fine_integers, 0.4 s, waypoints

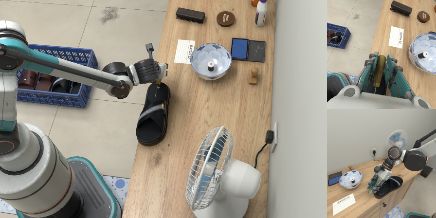R 650 -55 912, 42 42 -80, 70 -71 0, 26. Camera 231 -857 2192, 22 44 -87, 81 -58 -8
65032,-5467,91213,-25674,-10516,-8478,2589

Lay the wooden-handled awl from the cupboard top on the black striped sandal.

62120,-8239,89735,-25711,-10445,-8445,1629
